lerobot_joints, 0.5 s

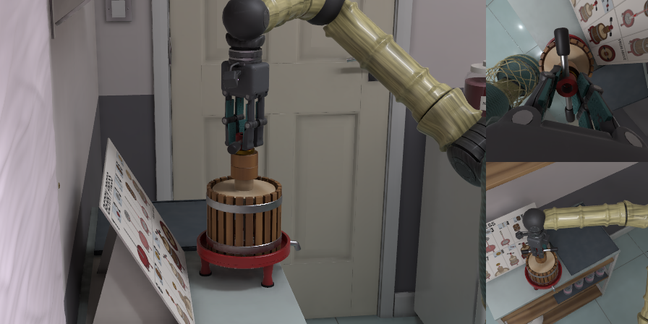R joints 146 43 52 103 128 88 21, 667 -233 287, 1 0 -100, 42 -91 0, 31. Torso joints 423. Camera 1325 1150 685, -41 -87 -28, -90 43 1
{"j1.pos": 146.3, "j2.pos": 43.3, "j3.pos": 52.4, "j4.pos": 103.2, "j5.pos": 127.6, "j6.pos": 88.1, "j7.pos": 20.8, "grip.pos": 28, "t1.pos": 422.7}

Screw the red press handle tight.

{"j1.pos": 146.4, "j2.pos": 43.2, "j3.pos": 52.3, "j4.pos": 103.1, "j5.pos": 127.8, "j6.pos": 88.1, "j7.pos": 21.5, "grip.pos": 67, "t1.pos": 422.8}
